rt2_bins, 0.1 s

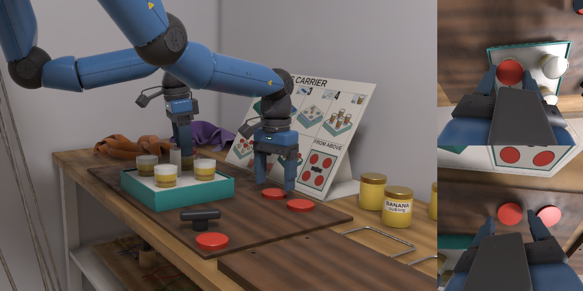R 606 -140 45, 2 1 -100, 26 -96 0, 73. L 471 52 105, 12 -3 -99, -26 -97 0, 58. Base. Camera -97 -1034 393, 51 83 -23, 85 -52 0

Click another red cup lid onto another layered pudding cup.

0 128 128 123 127 128 128 58 128 128 127 128 128 128 112 128 128 128
